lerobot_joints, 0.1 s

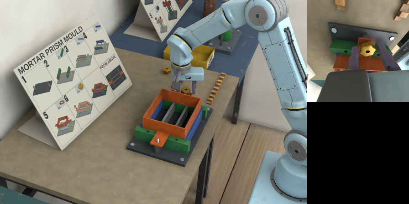R joints 26 28 11 107 -22 54 44, 515 -144 877, -1 0 -100, -93 -37 1, 42. Torso joints 414. Camera 102 1130 1893, 29 -72 -63, -92 -39 2
{"j1.pos": 25.9, "j2.pos": 27.8, "j3.pos": 11.4, "j4.pos": 107.0, "j5.pos": -22.1, "j6.pos": 54.3, "j7.pos": 43.7, "grip.pos": 58, "t1.pos": 413.6}

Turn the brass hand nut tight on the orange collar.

{"j1.pos": 30.1, "j2.pos": 27.4, "j3.pos": 17.9, "j4.pos": 108.7, "j5.pos": -25.5, "j6.pos": 53.6, "j7.pos": 21.1, "grip.pos": 58, "t1.pos": 413.7}
